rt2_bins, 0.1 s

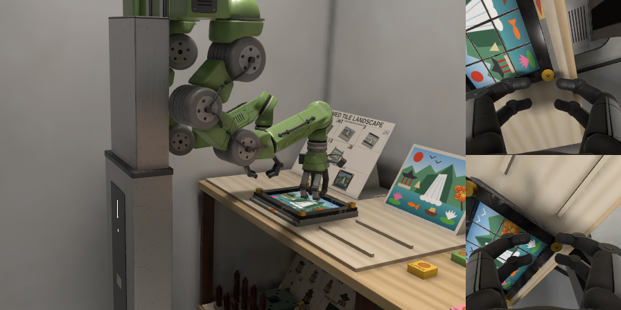R 390 -145 92, 1 0 -100, -79 -61 -1, 34, tips 19 -25 131, 18 25 131, -18 25 131, -18 -25 131. L 360 121 93, 0 -1 -100, -95 32 0, 35, tips 18 25 131, 18 -25 131, -18 -25 131, -18 25 131. Base. Camera -560 -1414 581, 45 86 -22, 89 -46 3

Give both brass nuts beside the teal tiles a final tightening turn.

0 121 128 128 128 128 170 187 128 128 128 128 128 128 128 128 128 128 128 128 123 128 128 128 128 152 184 128 128 128 128 128 128 128 128 128 128 128 128 128 128 128
